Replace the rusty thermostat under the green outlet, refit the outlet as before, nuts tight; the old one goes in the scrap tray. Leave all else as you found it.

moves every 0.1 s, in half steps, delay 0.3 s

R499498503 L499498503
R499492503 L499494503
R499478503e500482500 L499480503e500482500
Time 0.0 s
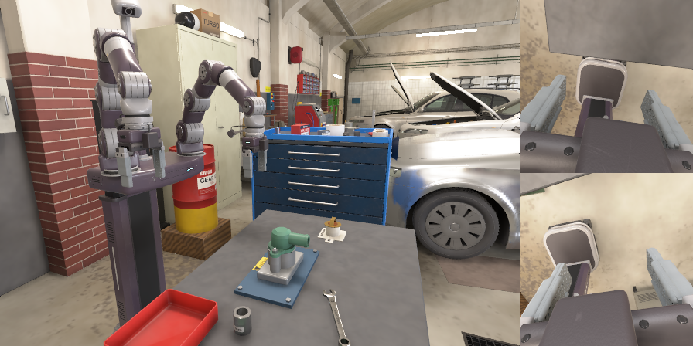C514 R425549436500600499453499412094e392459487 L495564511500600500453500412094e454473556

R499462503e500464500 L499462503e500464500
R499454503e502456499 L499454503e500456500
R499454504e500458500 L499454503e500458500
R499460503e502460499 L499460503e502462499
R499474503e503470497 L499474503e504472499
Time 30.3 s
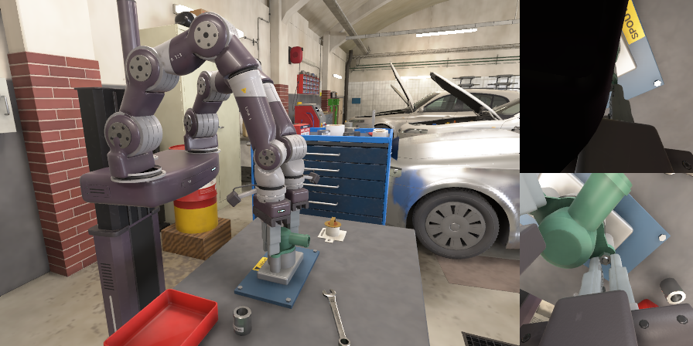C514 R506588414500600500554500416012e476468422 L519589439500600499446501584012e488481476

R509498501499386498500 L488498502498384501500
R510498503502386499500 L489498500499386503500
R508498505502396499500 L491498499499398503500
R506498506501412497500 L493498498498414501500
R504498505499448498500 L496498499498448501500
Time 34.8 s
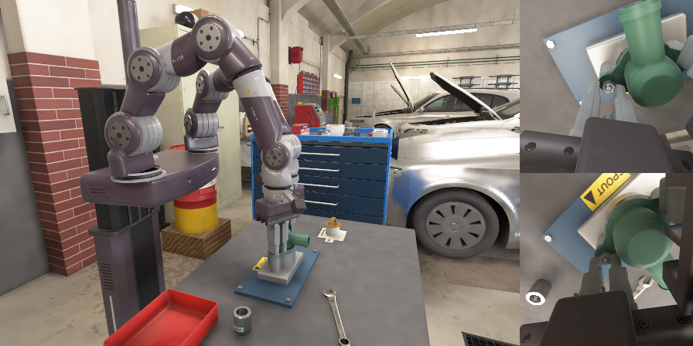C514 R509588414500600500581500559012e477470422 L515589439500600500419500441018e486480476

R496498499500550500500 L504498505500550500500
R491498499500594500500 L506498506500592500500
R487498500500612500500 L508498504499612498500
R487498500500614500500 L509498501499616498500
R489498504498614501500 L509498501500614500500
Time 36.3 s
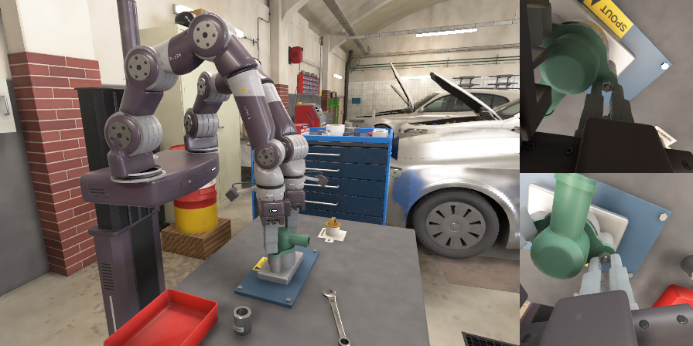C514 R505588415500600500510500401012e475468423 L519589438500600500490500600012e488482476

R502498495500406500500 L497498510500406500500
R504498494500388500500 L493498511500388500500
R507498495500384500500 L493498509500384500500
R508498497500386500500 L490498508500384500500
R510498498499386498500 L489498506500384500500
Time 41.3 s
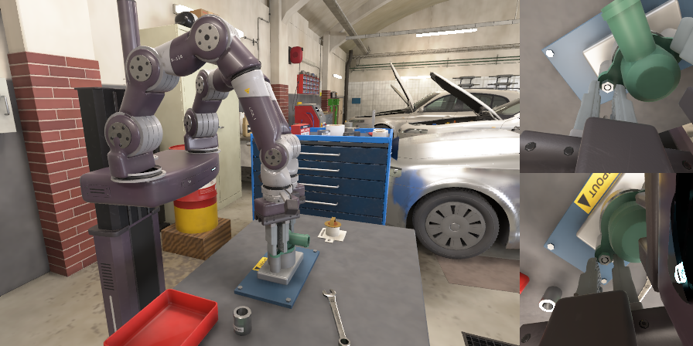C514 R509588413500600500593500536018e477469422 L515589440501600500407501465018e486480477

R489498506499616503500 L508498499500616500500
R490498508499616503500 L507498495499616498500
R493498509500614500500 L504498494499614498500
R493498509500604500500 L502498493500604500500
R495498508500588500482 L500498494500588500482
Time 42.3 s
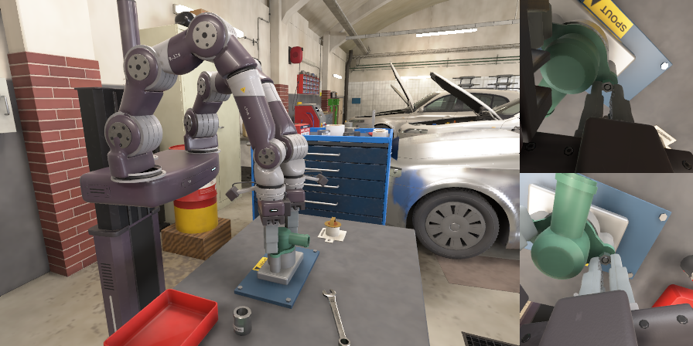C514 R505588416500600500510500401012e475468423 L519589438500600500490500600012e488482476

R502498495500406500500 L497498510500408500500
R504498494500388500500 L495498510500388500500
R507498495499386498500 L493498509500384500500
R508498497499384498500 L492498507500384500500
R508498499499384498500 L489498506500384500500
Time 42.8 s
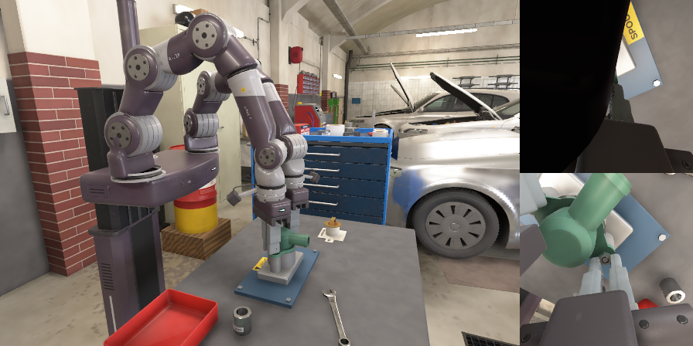C514 R506588414500600500555500416012e475468423 L518589439500600500446500584012e488481476

R509498501499384498500 L489498504500384500500
R510498503502388499500 L490498502500388500500
R508498505502398499500 L489498500500396500500
R506498506501414497500 L491498499500414500500
R504498505501448497500 L496498499498450501500
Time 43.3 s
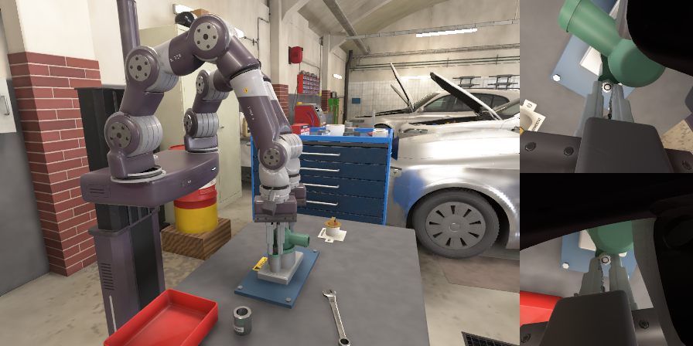C514 R508588413500600500599500511012e476469422 L516589440501600500401501490012e487480477

R501498504499482498500 L498498501498482501500
L499498503
hold
R499498503500502500510 L499498503500500500510
R499498503500500500506 L499498503500500500506
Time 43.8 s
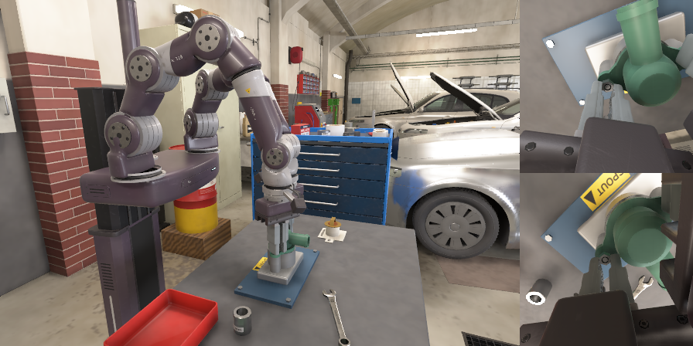C514 R509588414500600500581500559012e477470422 L515589439500600500419500441012e486479477

hold
hold
R498498501499510498500 L499500503500508500500
R494498500500550500500 L501500504500550500500
R491498499500592500500 L506498504500592500500
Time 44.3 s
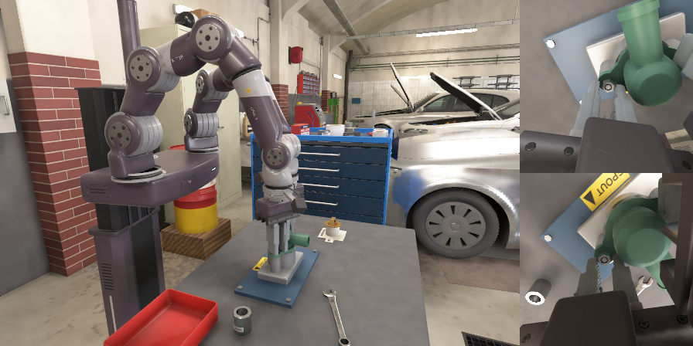C514 R509588414500600500581500559018e477470422 L515589439500600500419500441018e486479477

R489498500500612500500 L508498504500612500500
R488498502500610500500 L508498504500610500500
R492498503498586501500 L507498502499586498500
R494498502498556501482 L504498501499556498482
R496498501500528500500 L501498502500528500500
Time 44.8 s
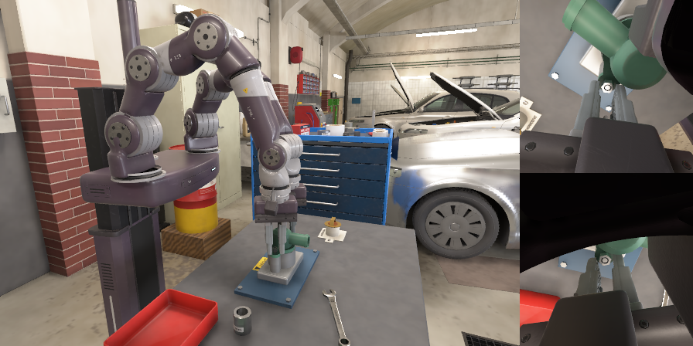C514 R508588413500600500600500494018e476469422 L517589440500600500400500506018e487480477

hold
hold
R501498502500490500500 L499498503500492500500
R504498501500450500500 L495498504500450500500
R507498502500408500500 L491498503500406500500
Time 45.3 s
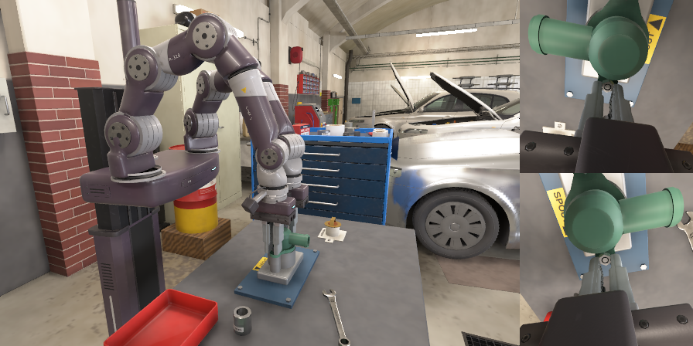C514 R507588413500600500591500459012e476469422 L517589440500600500409500541012e487480477

R510498503499388498500 L490498502500388500500
R510498503501390497500 L489498500500392500500
R506498504502424499500 L492498501500424500500
R501498504500460500500 L496498499500460500500
R501498502499484498500 L498498501498484501500
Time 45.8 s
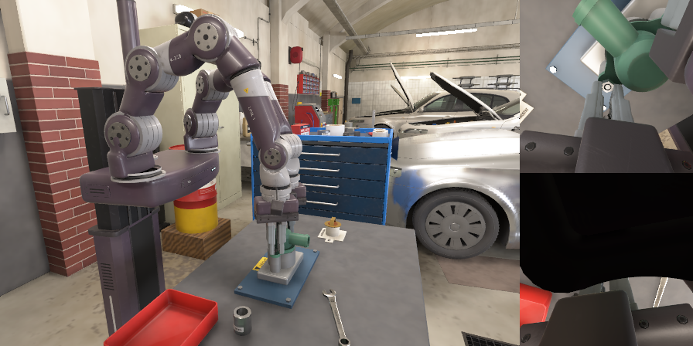C514 R509588413500600500596500526012e476469422 L516589440500600500403500474012e486480477

hold
R499498503
hold
R499496503 L499496503
R498478501 L499478504
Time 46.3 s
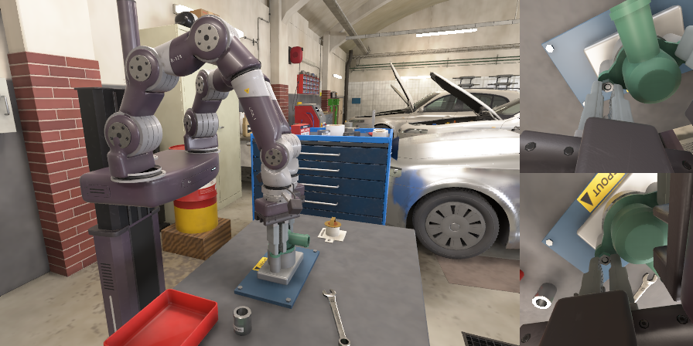C514 R509588414500600501585499552012e476470422 L515589440500600500414500448012e486479477

R496462495 L502462510
R486460473 L510462533
R476472451 L519472553
R473496444 L524496560
R477524449 L522524556502500499500
R487560469 L515558535
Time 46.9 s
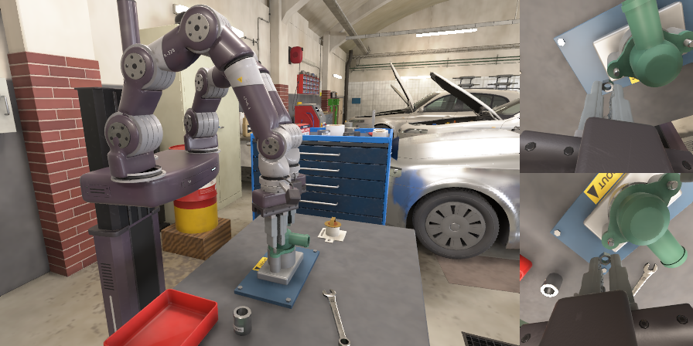C514 R507581409501600501585499552012e472465421 L517582444500600499414500448012e485475480

R495584487 L505582513
R499586498 L499586503
R497578503 L498576501
R497558503 L496558501
R497538503 L496538501
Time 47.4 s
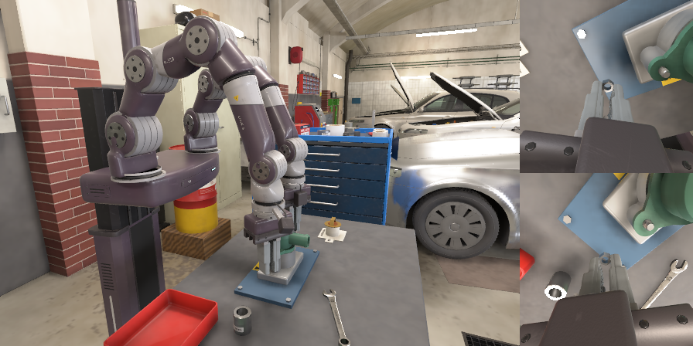C514 R504594400500600501585500552012e475472412 L521596453500600500414500448012e491480483

R497518503 L499518503
hold
hold
hold
R501500502500500500512 L498500501500500500512
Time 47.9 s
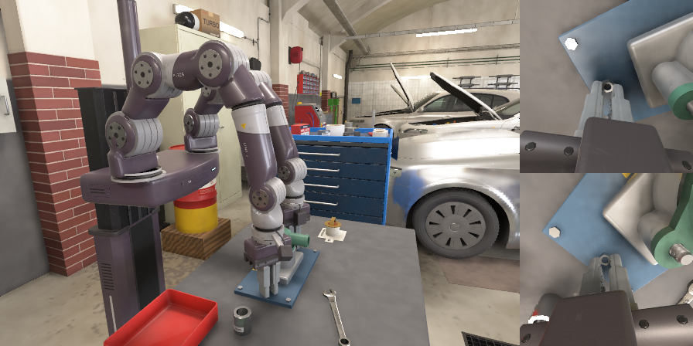C514 R503606400500600501585499552012e481483410 L521607453500600500414500448012e495490479

hold
hold
L499498503
hold
hold
R499492503 L499492503500500500540
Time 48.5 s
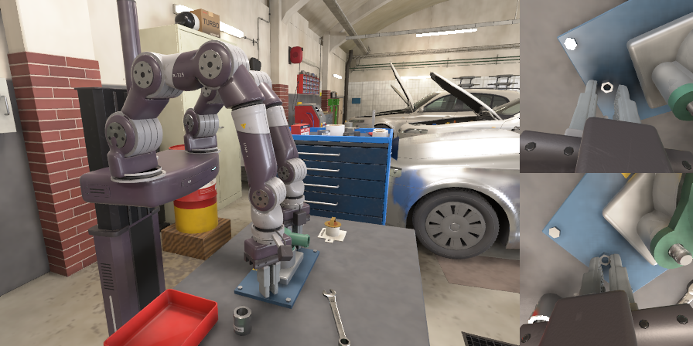C514 R503606400500600501585500552020e481484410 L521607453500600500414500448024e495490479

R499474503498504501500 L498468501500498500540
R499450503498510501516 L498438501500492500539
R496424501500530500500 L497404499500478500500
R490406497502552499500 L490368484496464499500
R479412484500562500500 L484384478498458501500
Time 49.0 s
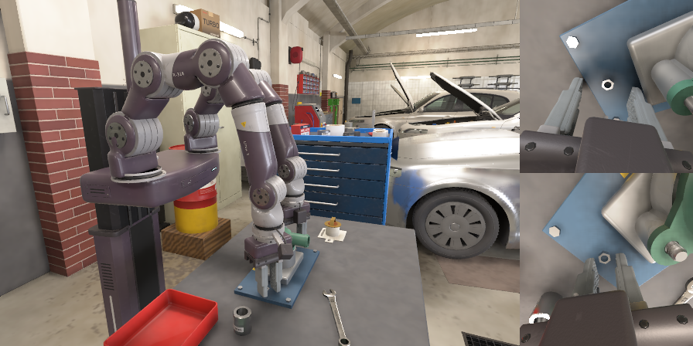C514 R504604400500600500586500551024e480482411 L521605453500600500415500448064e494488480

R470428470500566500500 L486412462499458503500
R456448450501572502500 L479448431499456503500
R443462436501574502500 L469476401499456503500
R438472433501562502500 L464490400501464502500
R441476443501546502500 L468494416500474500500
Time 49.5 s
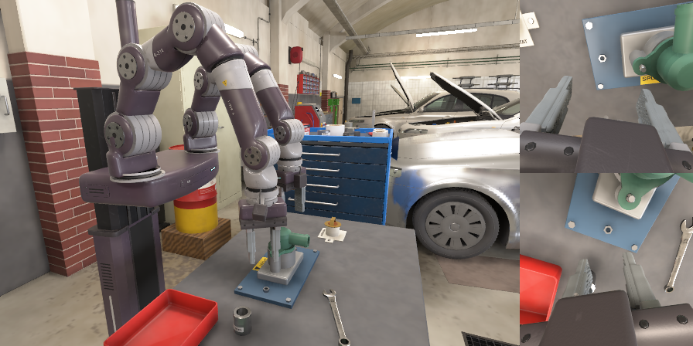C514 R498581395501600500600499501040e466463411 L519577447501600500438501422080e484471483

R463484469499526503500 L481498452
L493500488498496501500
hold
hold
hold
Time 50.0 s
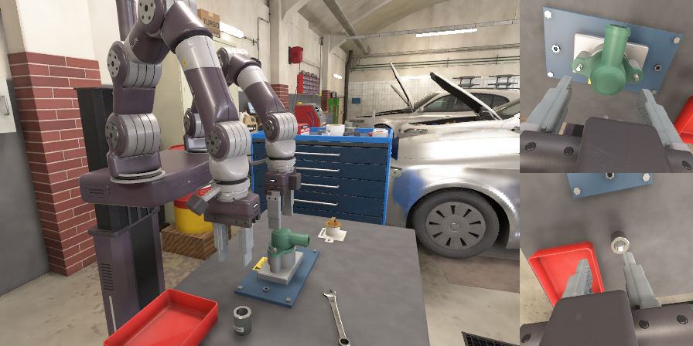C514 R486576382501600501591499459040e457459407 L512575427501600502458502409080e481476474

L496498499
R496500499 L496498499
R497498499 L496498499
hold
R499498503
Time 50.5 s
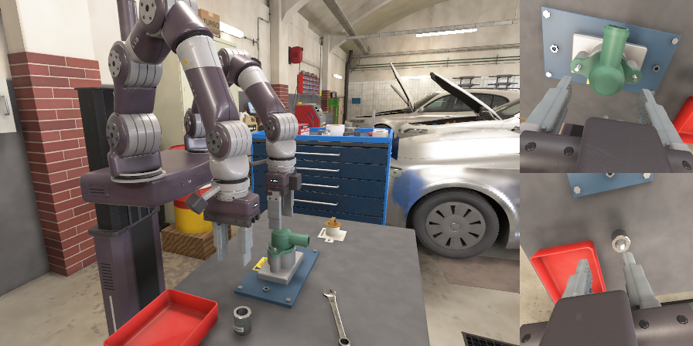C514 R486576382500600500591500459040e457459407 L512575427500600501459501409080e481476474

hold
hold
L499526504497500499486
L500552506
L500554506498500501500
L499542504
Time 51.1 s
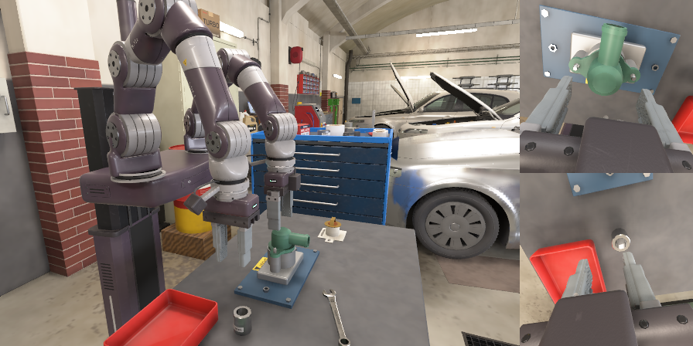C514 R486576382500600500591500459040e457460406 L511575426500600501459501409080e481476473

L499524503
hold
hold
L499496503500500500460
L499498503500500500460
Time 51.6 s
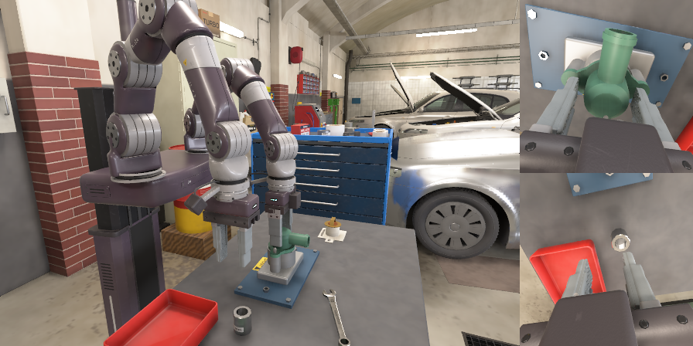C514 R486576382500600500591500459040e457460406 L512587427500600500459500409066e483483471

L501498502500500500460
L499498503500500500490
L499498503500500500490
L499498503500500500490
hold
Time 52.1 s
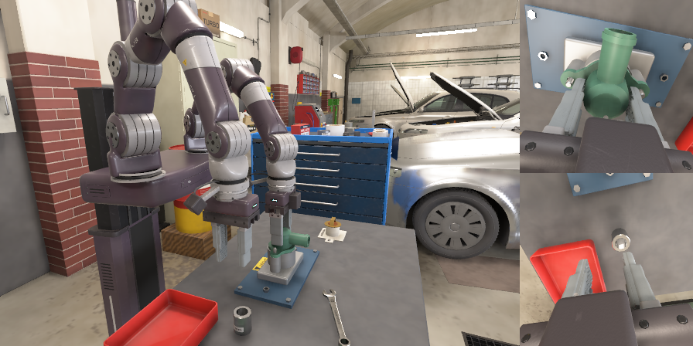C514 R486576382500600500591500459040e457460406 L512587427500600500459500409051e483483471

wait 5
L501498504
L502498506
hold
hold
hold
L503478508
L504458516
L509448543
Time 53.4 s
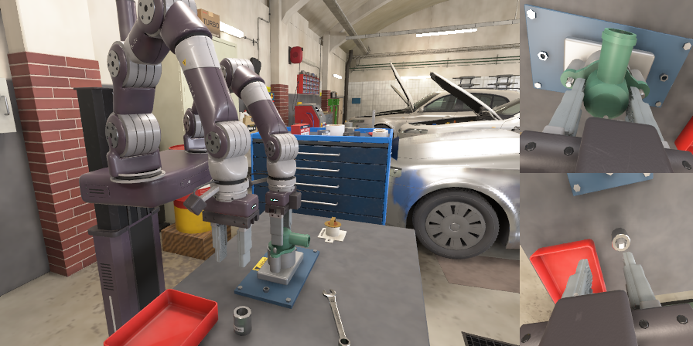C514 R486576382500600500591500459040e457460406 L512587427499600499459499409051e484483471

L516454579
L521476607
L524498621
L525520623502500499500
L524538619
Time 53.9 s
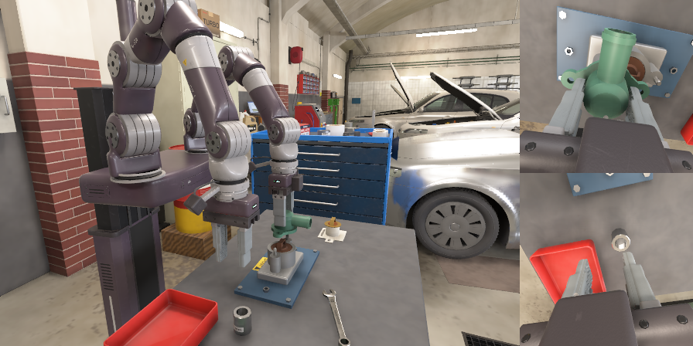C514 R486576382500600500591500459040e457459407 L515578438500600499459499409051e483474478

L521558611
L519570601
L514574580
L508570557
L503556533
